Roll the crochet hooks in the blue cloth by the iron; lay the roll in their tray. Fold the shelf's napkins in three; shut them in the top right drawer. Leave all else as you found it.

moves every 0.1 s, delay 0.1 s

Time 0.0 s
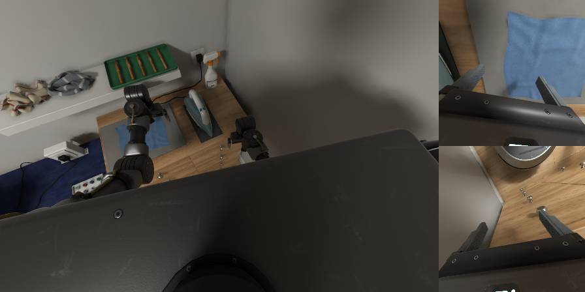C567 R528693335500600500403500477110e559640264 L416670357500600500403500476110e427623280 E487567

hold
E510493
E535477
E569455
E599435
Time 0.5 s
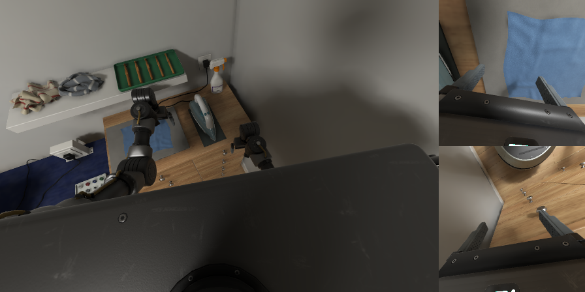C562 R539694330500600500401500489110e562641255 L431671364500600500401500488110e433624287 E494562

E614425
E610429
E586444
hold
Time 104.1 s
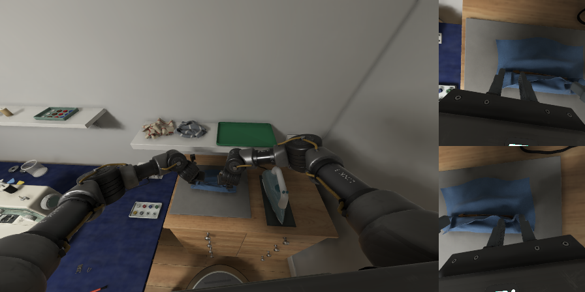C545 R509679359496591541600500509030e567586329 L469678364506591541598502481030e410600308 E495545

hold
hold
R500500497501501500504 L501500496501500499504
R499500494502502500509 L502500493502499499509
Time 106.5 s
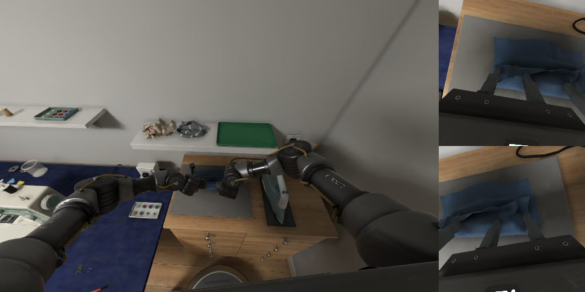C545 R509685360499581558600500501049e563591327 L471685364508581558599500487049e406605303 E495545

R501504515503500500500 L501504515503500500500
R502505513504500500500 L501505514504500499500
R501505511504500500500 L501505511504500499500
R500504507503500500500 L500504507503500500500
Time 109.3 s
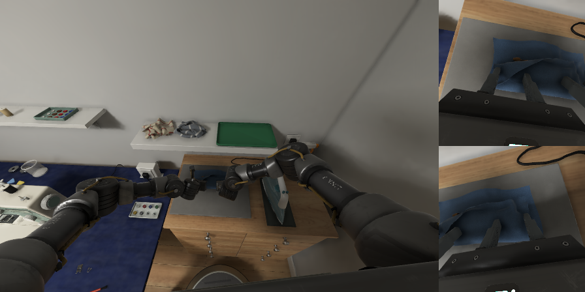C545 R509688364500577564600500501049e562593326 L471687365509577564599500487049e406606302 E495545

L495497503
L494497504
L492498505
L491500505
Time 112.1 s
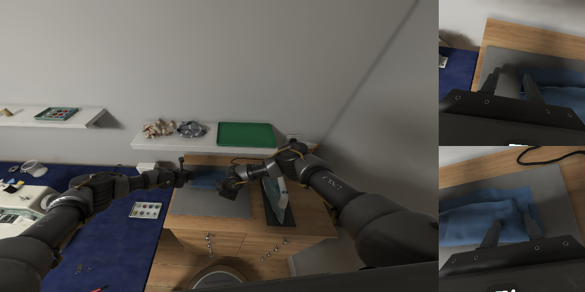C545 R509688364500577564600500501049e562593326 L455688382509573568599500487049e403603304 E495545

R503495505503500500500 L506499504501500499494
R504492508505500500500 L508499505502500500500
R504492511506500500494 L509498506
R504494512505500500500 L510499505502500500495
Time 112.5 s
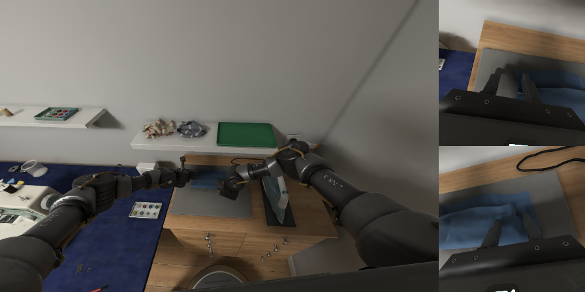C545 R510686366499573568600500501041e562592327 L458688384509572569599500487043e405603304 E495545

R504497513503500500495 L510499505
R504499514 L508500503
R504501514 L508499503500500500495
R503502514 L508500502
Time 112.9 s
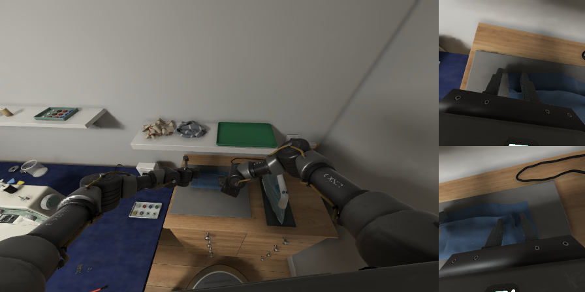C545 R512685372500571571600500501035e562590328 L462687385510571570599500487033e408604305 E495545

R503502515500500500496 L508500502
R503502515 L507501502
R503503514 L507500502500500500496
R503503513 L507501501
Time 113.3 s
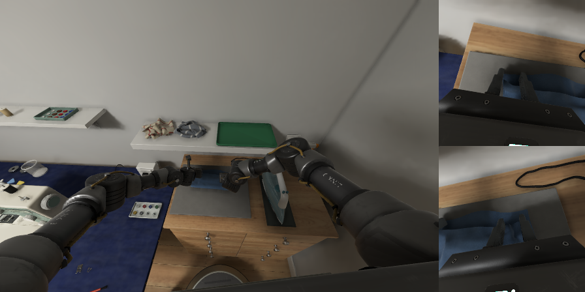C545 R513686379500571570600500501031e561589328 L465688387509571570599500487029e412604306 E495545

R502504511 L506501501
R501506509 L506503500
R501508508501500500497 L506505500
R502508506e500508496 L505506500
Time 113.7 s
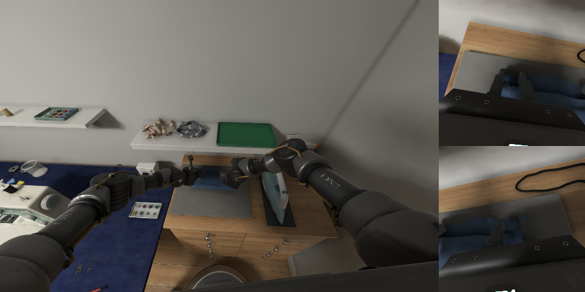C545 R514688383500571571600500501031e560590327 L467689387509571570599500487029e414605306 E495545

R501508503e501508496 L503505500
R501505501e502506497 L502503500
hold
R501502500499500500500
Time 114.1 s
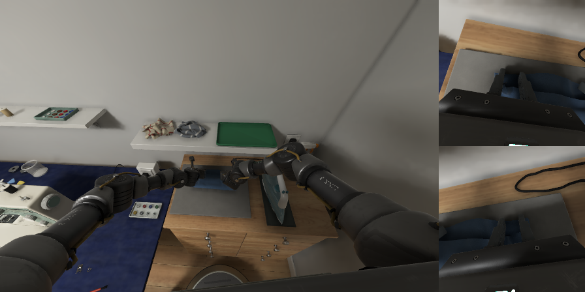C545 R514690384500570571600500501028e560593327 L468690387509571570599500487029e417606306 E495545

hold
hold
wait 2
R499502500500500500494 L501502500500500500494
R498503500 L503502499
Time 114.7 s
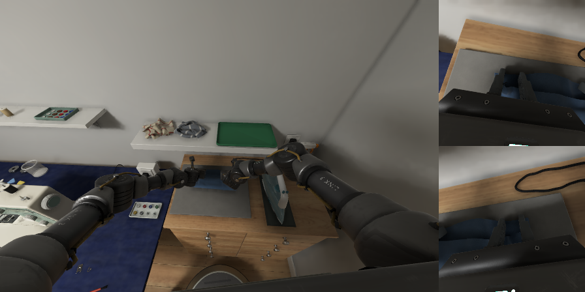C545 R514690384499570571600500501028e560593326 L469690387509571570599500487029e417606306 E495545

R497503500 L504502499500500500494
R497503500499500500494 L504502500
R496503500 L503502500499500500494
R496503500499500500494 L503502500
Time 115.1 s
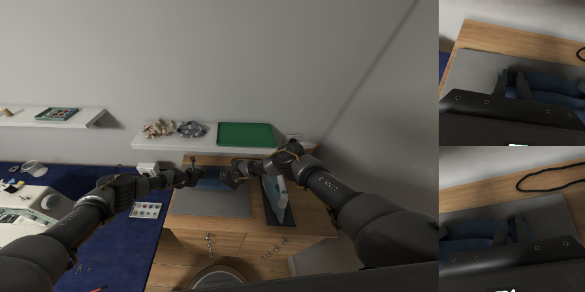C545 R513690385500570571600500501017e559594326 L470690387509570571599500487019e418607306 E495545

R495503499 L503502500500500500496
R495503499499500500497 L503502500
L503502500499501500497
R497503500499499501497
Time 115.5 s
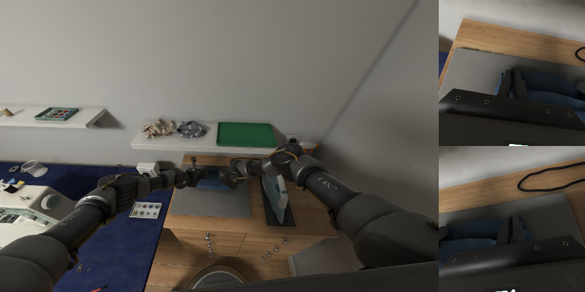C545 R512690385500570571600499500006e558594326 L471690387509570571599500487008e419607306 E495545

L501502500500500500497
hold
R499503500500500500500
L501502500499500500504
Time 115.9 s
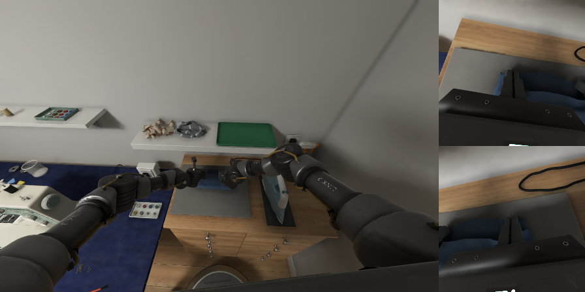C545 R512690385499570571600500501002e558594326 L471690387509570571599500487002e419607306 E495545

hold
hold
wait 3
R499500499500500500500 L501499500501501499500
R499497499501500500500 L500497500502501499500
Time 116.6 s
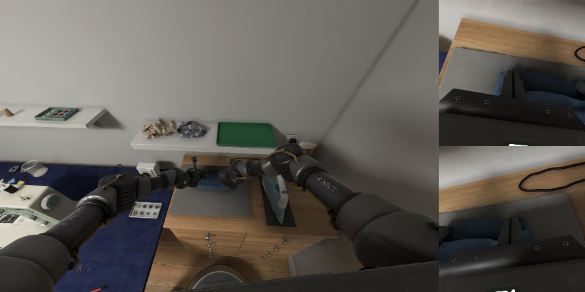C545 R511690384500570571600500501002e558594326 L472690386510570571599500487002e419607306 E495545

R499494499503500500500 L499493500503500499500
R500491497505500501500 L499490498504500500500
R500490495506500501500 L500489496506500500500
R500490495506500500500 L501490495506500499500
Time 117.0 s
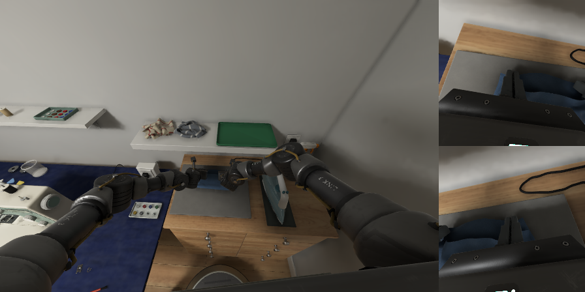C545 R511687383499567575600500501002e559593326 L471687386510567574599500486002e416606305 E495545

R500490495506500500500 L500491495506500499500
R500491495505500500500 L499491495506500499500
R499491495504500500500 L499492495504500499500
R499491495503500500500 L499492494503500500500
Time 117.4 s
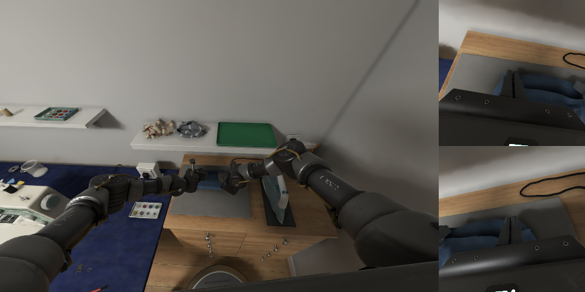C545 R511683381499560580600500501002e561591327 L471683383511560579599500487002e412606305 E495545

R500492494502500500500 L500492494502500500500
R500492493502500500500 L500491494502500500500
R500492494 L500491494
R499492494501500500500 L500492494501500500500
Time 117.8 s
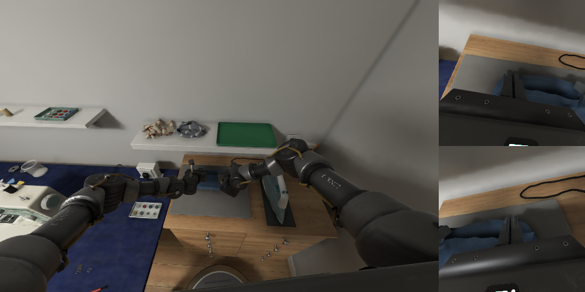C545 R511680378499558581600500501002e562591327 L471680381511558581599500486002e410605305 E495545

R499492494 L499492494
R499492494 L499492494
R500491494 L500492493
R500492494 L501492493
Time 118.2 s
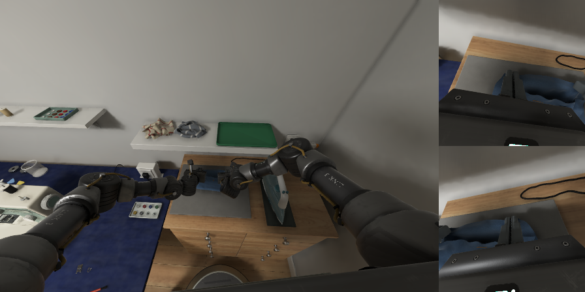C545 R511676376499558582600500501002e564589328 L471676378511557581599500487002e406603305 E495545

R500492494 L500492494
R500492494 L499492495
R500492494 L499492494
R500492495 L500492494
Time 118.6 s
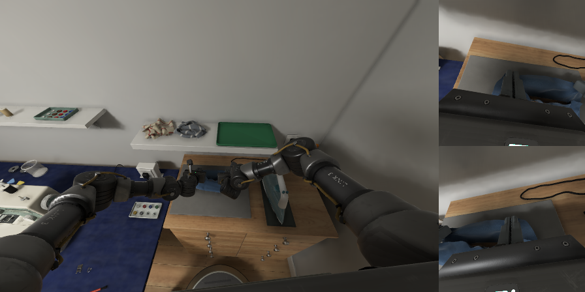C545 R511673373499558582600500501002e566589328 L471673376511558581599500487002e404602305 E495545

R499494495 L500494495
R500496496 L500496497
R500498498 L500498499
hold
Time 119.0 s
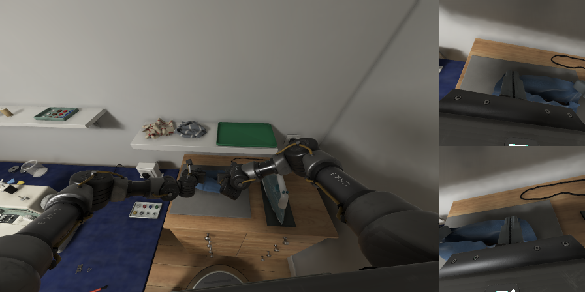C545 R511671372499558582600500501002e568589328 L471671374511557581599500487002e402601305 E495545

hold
hold
L500500499
hold
hold
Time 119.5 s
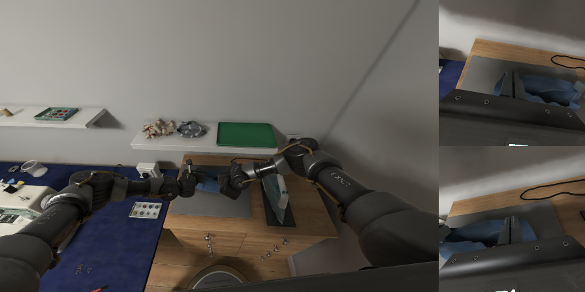C545 R511671372499558582600500501002e568589328 L471671374511557581599500487002e402600305 E495545

hold
R500498498 L500498498
R500495496 L500495497
R500493493 L500492495
R500492492 L500492493
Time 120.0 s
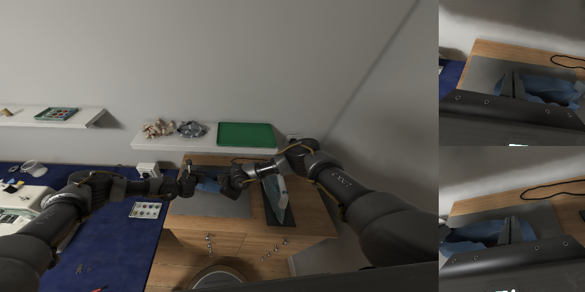C545 R511669370499558582600500501002e570590327 L471669373511558581599500487002e401600305 E495545

R499493490 L500493491
R499494490501500500500 L499494490501500500500
R499495489 L499494490
R499495488501500500500 L499495489501500499500
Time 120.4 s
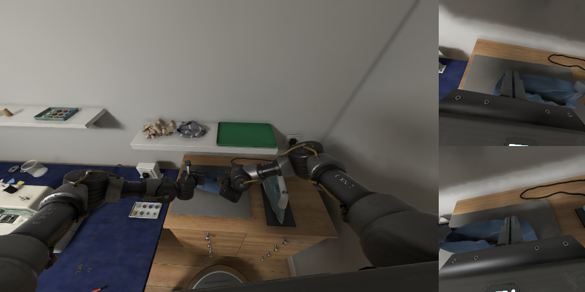C545 R510666366499557582600500501002e572592326 L470666369511557581599500487002e399598305 E495545

R499496488501500500500 L499497488501500499500
R499498488502500500500 L500498487502500500500
R500500488 L500499488
R499500487501500500500 L500500488501500500500
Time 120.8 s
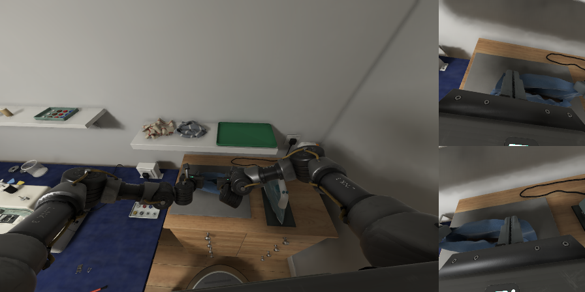C545 R510666362499556583600500501002e573595325 L470666364511555582599500486002e398597305 E495545

R499501488 L499502488
R499502489501500500500 L500502488501500500500
R500503491 L500502491
R500502493 L499502494
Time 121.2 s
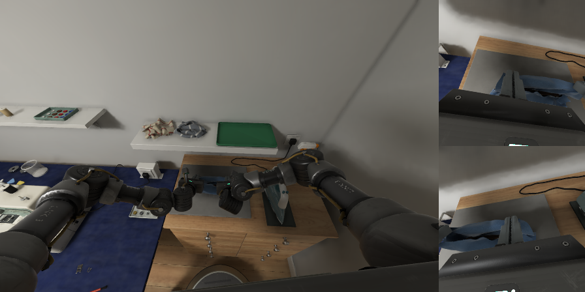C545 R510666356499555584600500501002e573598323 L470666359511554583599500487002e400596306 E495545

R500501496 L499502496
hold
hold
hold
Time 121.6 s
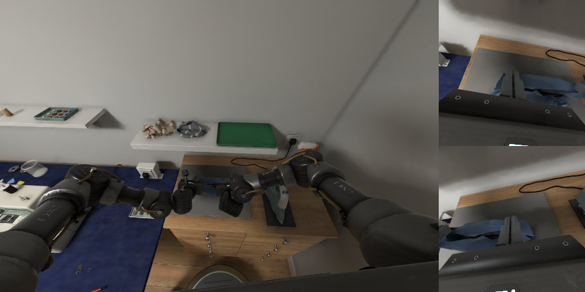C545 R510667355499555584600500501002e573598323 L470667358511554583599500487002e400596306 E495545

hold
hold
hold
hold
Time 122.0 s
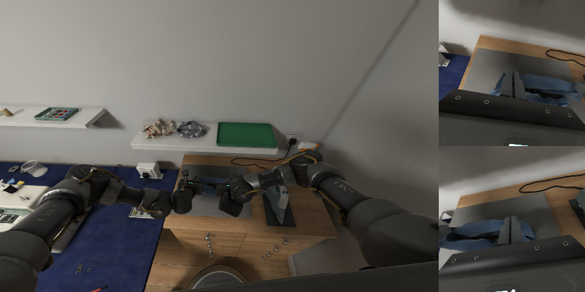C545 R510667355499555584600500501002e573598323 L470667358511554583599500487002e400596306 E495545

hold
hold
hold
hold
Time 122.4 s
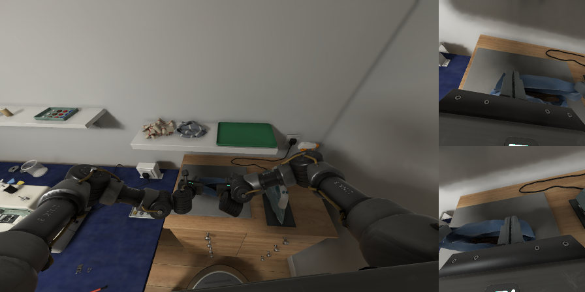C545 R510667355499555584600500501002e573598323 L470667358511555583599500487002e400596306 E495545

hold
hold
hold
hold
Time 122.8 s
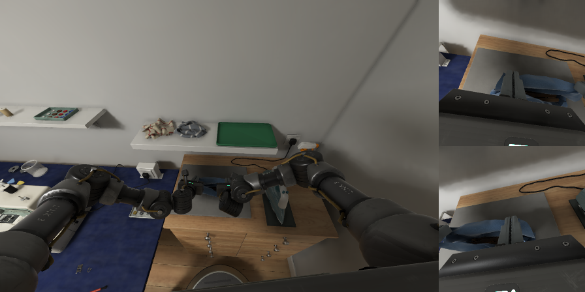C545 R510667355499555584600500501002e573598323 L470667358511555583599500487002e400596306 E495545

hold
hold
hold
R500500504 L501500504
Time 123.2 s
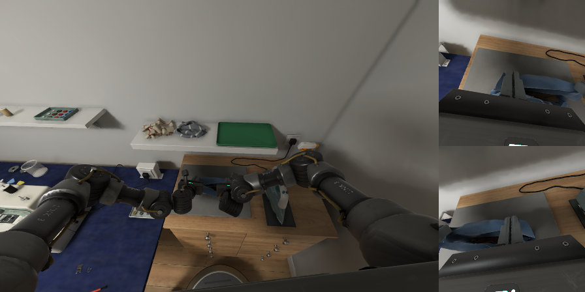C545 R510667355499555584600500501002e573598323 L470667358511555583599500487002e400596306 E495545

R500501509 L501500510
R501502515 L501502515499500500500
R501503517499500500500 L500504517
R501504519498500500500 L500504518499500500500
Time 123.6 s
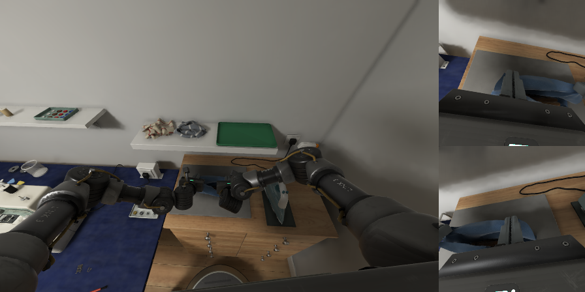C545 R510667361499555584600500501002e571595325 L470668364511555583599500487002e399598305 E495545

R501505518 L501504518499500500500
R502507518499500500500 L502507517
R502509517 L502509517499500500500
R501510517499500500500 L501510517499500500500
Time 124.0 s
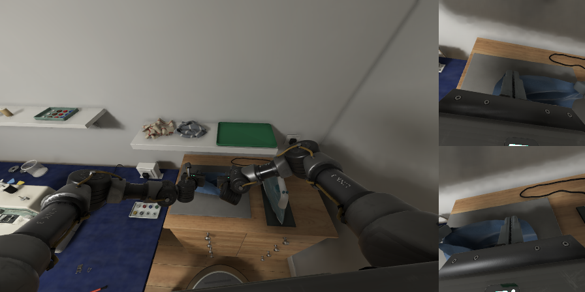C545 R510670368499556583600500501002e568590327 L471670371511556582599500487002e402600305 E495545

R501512516 L501512516498500500500
R500513514498500500500 L501513514
R501514513498500500500 L501514513498500500500
R501515513497500500500 L501514513498501500500
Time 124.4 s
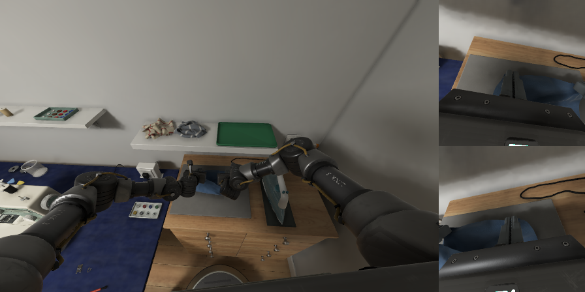C545 R511675374500558582600500501002e565589328 L471675377511558581599500487002e405602305 E495545

R501515512497500500500 L501515512497500500500
R501516512496500500500 L501516512496500501500
R501517511495499500500 L501517511495500501500
R501517510493500500500 L500516511494500501500
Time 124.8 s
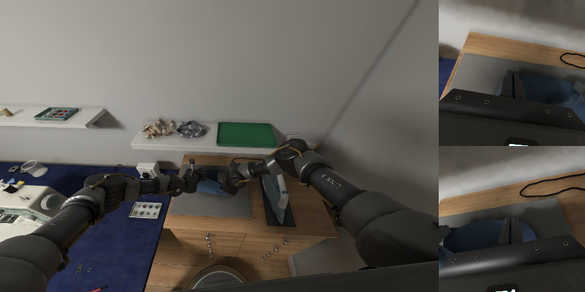C545 R511683380499562578600500501002e561591327 L471683383510562577599500487002e412605305 E495545

R501516508493500500500 L500516508493500501500
R500514505494500500500 L500514505494500501500
R500510503496500500500 L500511502495500500500
R500505501 L500506501
